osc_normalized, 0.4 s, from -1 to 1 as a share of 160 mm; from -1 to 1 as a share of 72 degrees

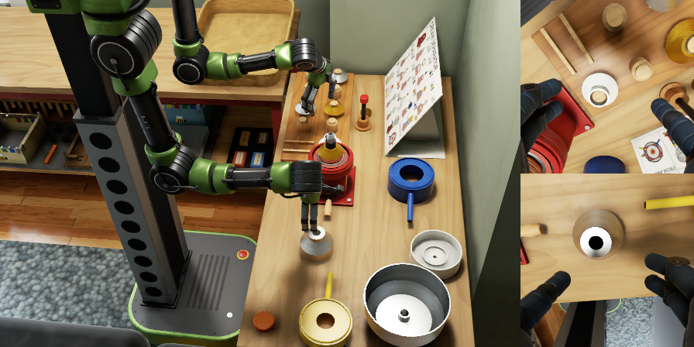R 473 -187 913, 0 0 -100, 0 -100 0, 71, tips 0 -45 145, 12 44 146, -12 44 146. L 453 282 915, -1 -1 -100, 59 81 -2, 86, tips 0 52 146, 12 -51 146, -12 -51 147. Base. Camera 614 -1252 2190, -17 68 -72, 98 16 -9

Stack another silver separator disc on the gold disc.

[0.000, 0.000, 0.000, 0.000, 0.000, 0.000, -0.14, 0.000, 0.000, 0.000, 0.000, 0.000, 0.000, 0.000, 0.000, 0.000, 0.003, 0.693, -0.152, -0.003, -0.002, 0.037, -0.36, 0.000, 0.000, 0.000, 0.000, 0.000, 0.000, 0.000, 0.000, 0.000, 0.000, 0.000, 0.000]
